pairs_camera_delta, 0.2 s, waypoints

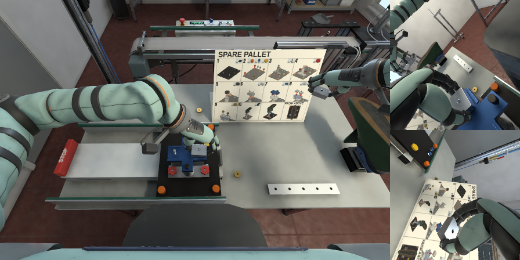R 376 -114 513, 20 19 96, -87 -42 26, 36, tips 12 16 104, 19 65 105, 6 64 105. L 14 52 459, 0 53 85, -100 -3 2, 35, tips 12 -12 105, 20 -60 106, 6 -60 105. Base. Head 0 54. Camera 654, 0 -54 -84

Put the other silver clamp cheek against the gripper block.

R: position x=+0 y=+0 z=+0 grip=-15 thumb thumb_x=+0 thumb_y=+11 thumb_z=-2 index index_x=+0 index_y=-3 index_z=+0 middle middle_x=-1 middle_y=-8 middle_z=-2 | L: position x=+0 y=+0 z=-1 rotation rx=-0.1 ry=-2.5 rz=-3.8 grip=-15 thumb thumb_x=+1 thumb_y=-18 thumb_z=-3 index index_x=-1 index_y=+9 index_z=-2 middle middle_x=-1 middle_y=+8 middle_z=-2 | base forward=+0 left=+0 turn_left=+0.0
